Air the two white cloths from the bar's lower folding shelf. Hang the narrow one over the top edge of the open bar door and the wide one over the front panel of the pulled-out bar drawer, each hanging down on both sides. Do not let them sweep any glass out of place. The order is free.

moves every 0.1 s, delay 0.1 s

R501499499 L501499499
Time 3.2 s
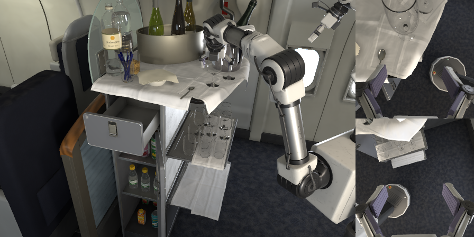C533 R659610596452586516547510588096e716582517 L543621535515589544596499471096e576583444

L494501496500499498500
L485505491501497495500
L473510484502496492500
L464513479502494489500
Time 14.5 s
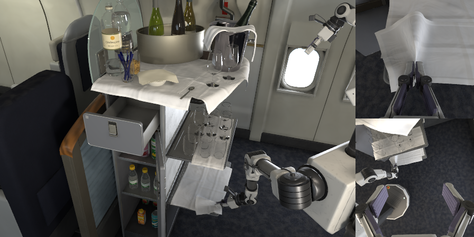C533 R659624596452586516547510588096e716596517 L566838547428563529537500593002e597728514

hold
L497499496497503500500
L495496493494506500500
L493491489493508500500
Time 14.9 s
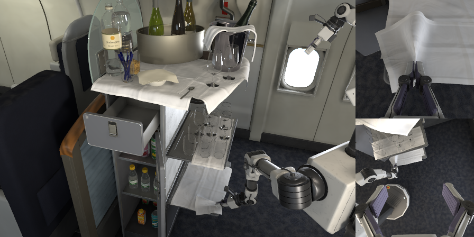C533 R659624596452586516547510588096e716596517 L566838547429564529538501592002e596727514

R500499498 L491486486492509500500
L490479480490509501500
L488473474489508503500
L486470468489505505500
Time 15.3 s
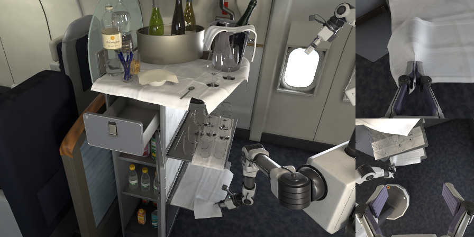C533 R659624596452586516547510588096e716596517 L562833541432567530549512586002e593719518

L483470463490502506500
L482470460490500507500
L481471458490499508500
L480472457490499507500
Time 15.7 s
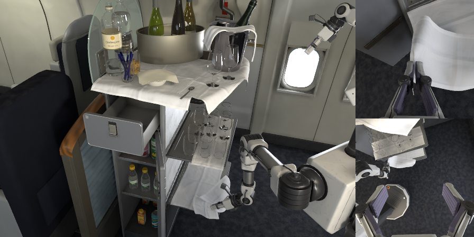C533 R659624596452586516547510588096e716596517 L557822529429566525553526581002e590707521

L478473456491499506500
L478471459492500504500
L478466463492501503500
L480460470494503503500
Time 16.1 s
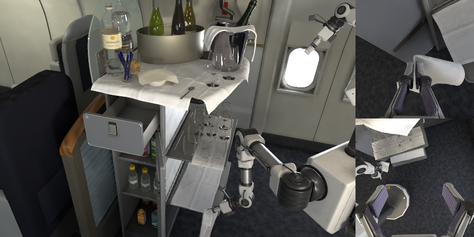C533 R659624596452586516547510588096e716596517 L547810510424563516550541576002e583700521

L481456476495503503500
L483452481497503503500
L484451484498502503500
L486455486499501503500
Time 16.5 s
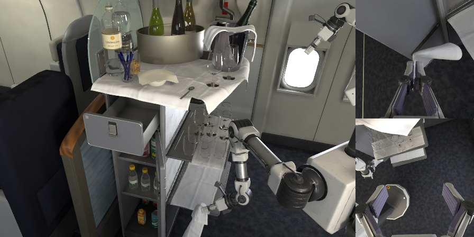C533 R659624596452586516547510588096e716596517 L540792500423561516552548571002e574686519

L488459488
L491467491499500503500
L494475494
L497486497500500502500
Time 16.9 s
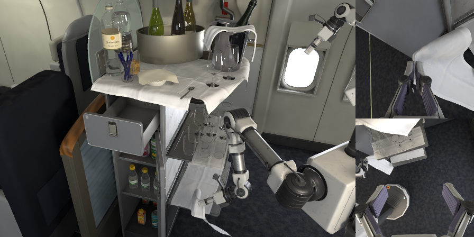C533 R659624596452586516547510588096e716596517 L535776495421560516552550569002e567671516

L499494498
L499499499
hold
hold
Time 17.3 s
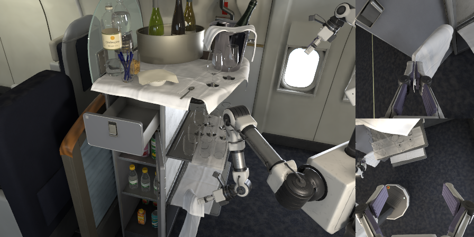C533 R659624596452586516547510588096e716596517 L534772495421559516551551569002e567668515

hold
hold
R500498498 L500498499
R500494498e498496503 L500494499e500495500
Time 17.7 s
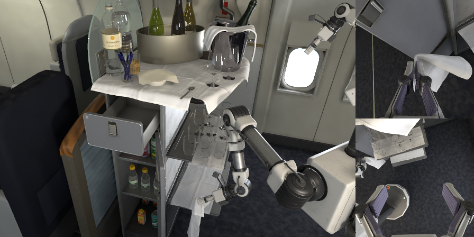C533 R659624596452586516547510588096e716596517 L534772495420558516551551569002e567669515

R500489499e498490503 L500489499e500490500
R501484499e499484503 L500484499e500485500
R501480498e499481503 L501480499e500481500
R500475498e498480503 L501476499e501476500
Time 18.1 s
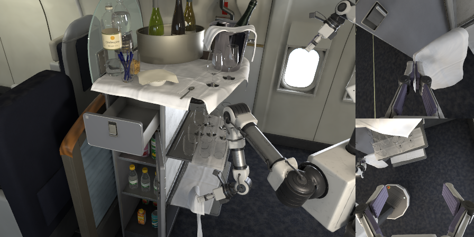C533 R659621596452586516547510588096e716593517 L534769495420558516551551569002e567665515

R500471498e496480504 L500472499e501472499
R500474499e497480504 L500474499e500474499
R500478499e498479503 L500478499e500478500
R500479499e499478503 L500479499e500479500
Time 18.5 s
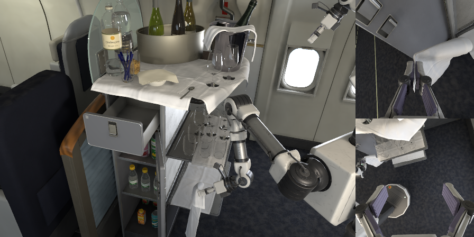C533 R659610596452586516547510588096e716584517 L534758495420558516551551569002e567654514

R501478499e499478502 L500478499e500479500
R501477498e499478503 L500477499e500478500
R500476498e498478503 L500476499e500477500
R500475498e497478503 L500476499e500476500
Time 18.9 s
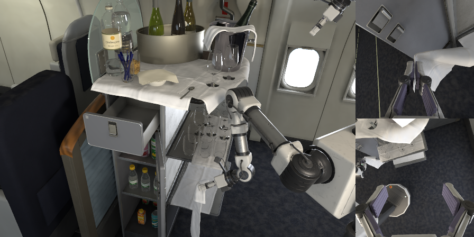C533 R659602596452586516547510588096e716575517 L534750495420558516551551569002e567645515

R500476499e498479503 L500476499e500477500
R500478499e498479503 L500478499e500478500
R500478499e498479503 L501478499e500478500
R501477498e498479503 L501477499e500478500
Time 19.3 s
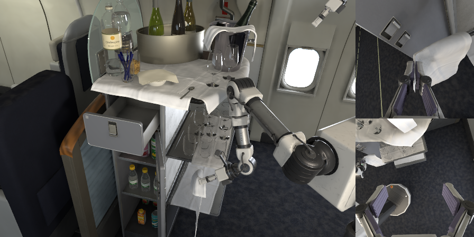C533 R659591596452586516547510588096e716565517 L534739495420558516551551569002e567635514

R501477498e499479502 L500478499e500478500
R501478498e498480503 L500479499e500479500
R500478498e498480503 L500478499e500479500
R500479499e498480503 L500478499e500479500
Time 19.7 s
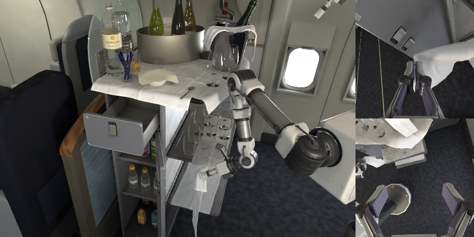C533 R659582596452586516547510588096e716556517 L534730495420558516551551569002e567627515

R500479499e498479503 L500479499e500480500
R500478498e498479503 L500478499e500479500
R500478498e498479502 L500479499e500479500
R500478498e498479503 L500479499e500479500
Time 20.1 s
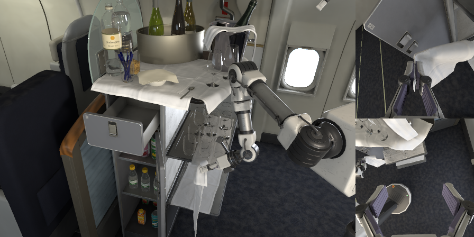C533 R659575596452586516547510588096e716548517 L534723495420558516551551569002e567618515

R500478498e498479503 L500479499e500480500
R501481498e499479502 L500481499e499482501
R501486498e500481502 L501486499e499487501
R501491499e499488502 L501491499
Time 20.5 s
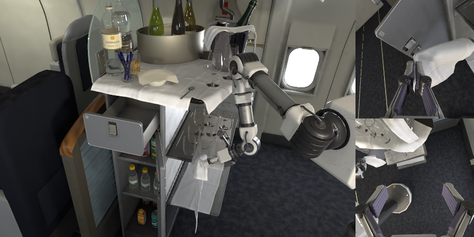C533 R659565596452586516547510588096e716539517 L534714495420558516551551569002e567610515

R500495499
L500498499
hold
hold
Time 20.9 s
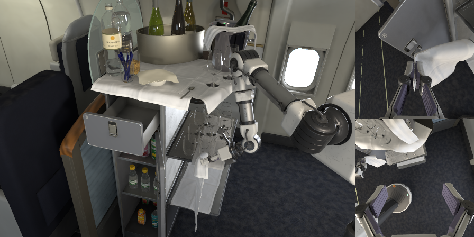C533 R659563596452586516547510588096e716535517 L534712495420558516551551569002e567608515

hold
hold
hold
hold
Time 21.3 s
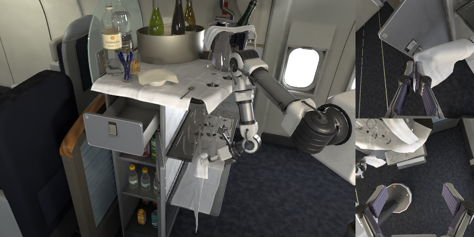C533 R659563596452586516547510588096e716535517 L534711495420558516551551569002e567608515

hold
hold
hold
hold
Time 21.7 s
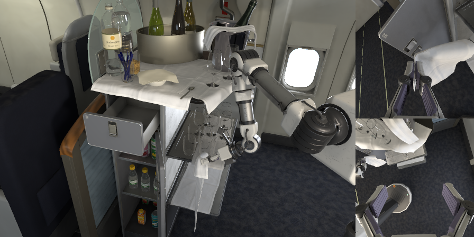C533 R659563596452586516547510588096e716535517 L534711495420558516551551569002e567608515

hold
hold
hold
hold
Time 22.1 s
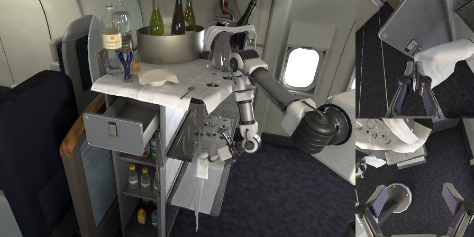C533 R659563596452586516547510588096e716535517 L534711495420558516551551569002e567608515

hold
hold
hold
hold
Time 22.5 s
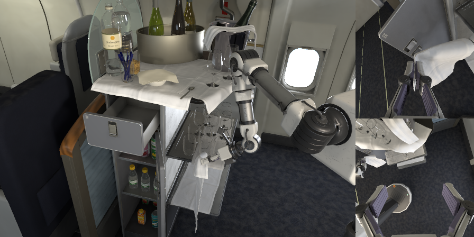C533 R659563596452586516547510588096e716535517 L534711495420558516551551569002e567608515

hold
hold
hold
hold
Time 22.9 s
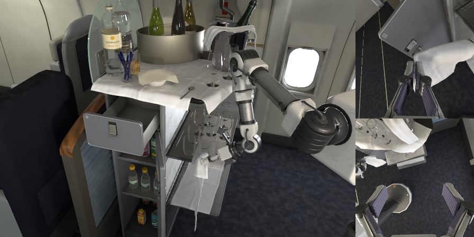C533 R659563596452586516547510588096e716535517 L534711495420558516551551569002e567608515

hold
hold
hold
L496489499502501499500
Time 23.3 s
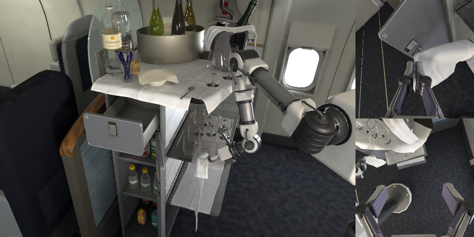C533 R659563596452586516547510588096e716535517 L534711495420558516551551569002e567608515

L491477499504501499500
L485467497506499498500
R500499497 L480461497507497497500
L475456501507497497500
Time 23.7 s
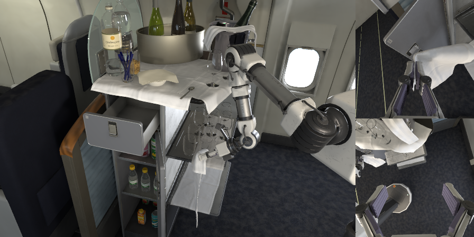C533 R659563596452586516547510588096e716535517 L531704495421559519552547571002e560599509

L472454505506497498500
L474452506502500500500
L478449507498503502500
L482447507494506504500
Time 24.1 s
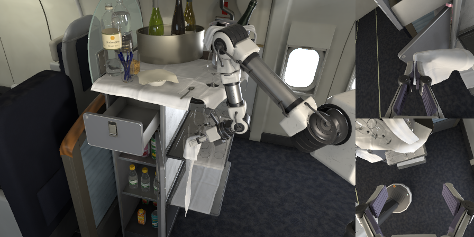C533 R659563596452586516547510588096e716535517 L521688496423561520551540576002e546576486

L484446506491507505500
L485446504489507506500
L484446503490506506500
L483446503491505506500
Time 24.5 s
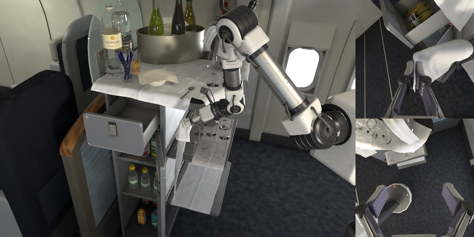C533 R659563596452586516547510588096e716535517 L514666499422559521555549568002e546558463

L483447503492503506500
L483446503492502506500
L483445504493502506500
L483445504493502507500
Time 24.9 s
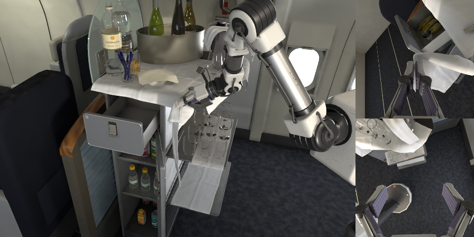C533 R659563596452586516547510588096e716535517 L506642501418555518554562556002e552548446

L480447503493502508500
L474452502493501507500
L468459502494500506500
L462471500496499503500
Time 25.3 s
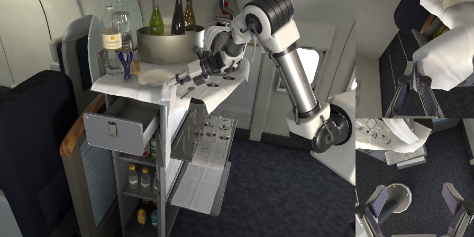C533 R659563596452586516547510588096e716535517 L497621503414549515549572548002e557543436

L459482497499499500500
L460491495502499498500
L464495494504500498500
L472497495504500499500
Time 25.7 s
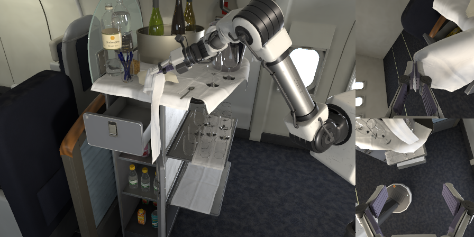C533 R659563596452586516547510588096e716535517 L481612503414549513549573547002e549548429

L481498496503500500500
L491499498
hold
hold
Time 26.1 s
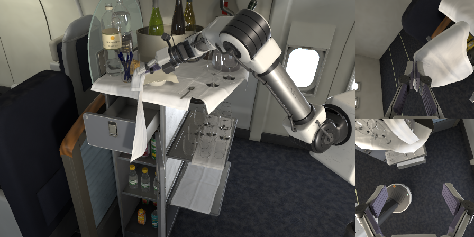C533 R659563596452586516547510588096e716535517 L471612501415550515550571550002e543553425

hold
hold
hold
L502498499
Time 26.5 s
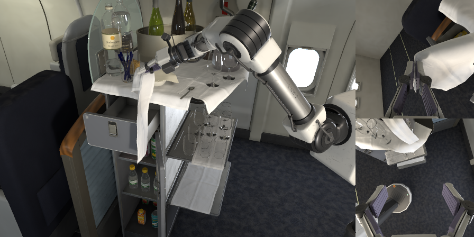C533 R659563596452586516547510588096e716535517 L471612502414549515550571550002e543553425

L503498499
hold
hold
hold
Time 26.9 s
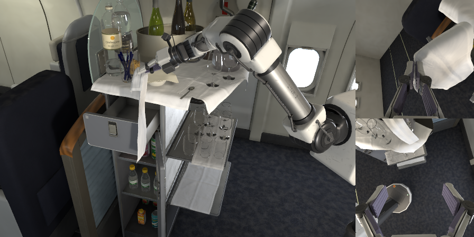C533 R659563596452586516547510588096e716535517 L471611502414549515550571550002e543553425

hold
hold
hold
hold
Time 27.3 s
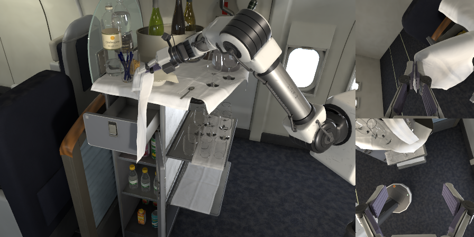C533 R659563596452586516547510588096e716535517 L471611502414549515550571550002e543553425

hold
hold
hold
hold
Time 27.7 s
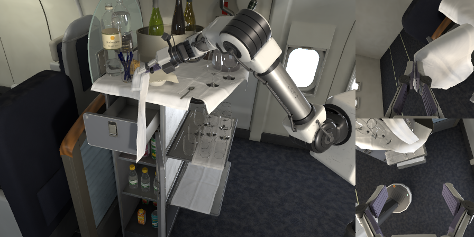C533 R659563596452586516547510588096e716535517 L471611502414549515550571550002e543553425

hold
hold
hold
hold
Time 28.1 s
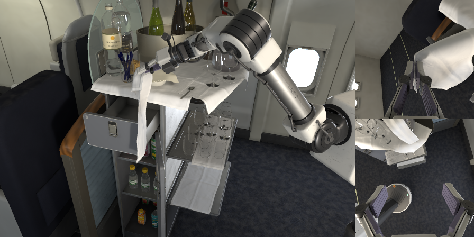C533 R659563596452586516547510588096e716535517 L471611502414549515550571550002e543553425

hold
hold
hold
hold
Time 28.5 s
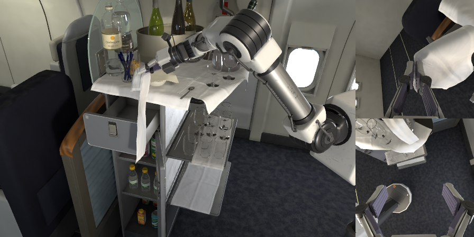C533 R659563596452586516547510588096e716535517 L471611502414549515550571550002e543553425

hold
hold
hold
hold
